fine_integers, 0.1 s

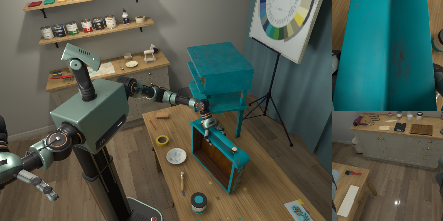R 367 -514 861, 77 -39 -50, -47 -88 -4, 126, tips 0 -75 146, 12 74 147, -12 74 147. L 549 396 297, 54 -34 -77, -52 -85 1, 79, tips 0 47 145, 12 -50 147, -12 -49 147. Camera 809 -561 1324, -41 67 -62, 88 47 -9
36667,-51444,86139,24692,-6452,14420,12610,0,-7491,14557,1152,7367,14672,-1151,7368,14672,54941,39598,29681,26833,-7425,9612,7890,0,4672,14486,1152,-4960,14678,-1152,-4896,14663

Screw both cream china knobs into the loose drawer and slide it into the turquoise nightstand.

36469,-51581,86143,24689,-6468,14449,12610,0,-7487,14560,1152,7360,14675,-1151,7360,14675,55289,39228,32450,26699,-6447,9413,6405,0,2038,14177,1151,-2253,14445,-1151,-2076,14357
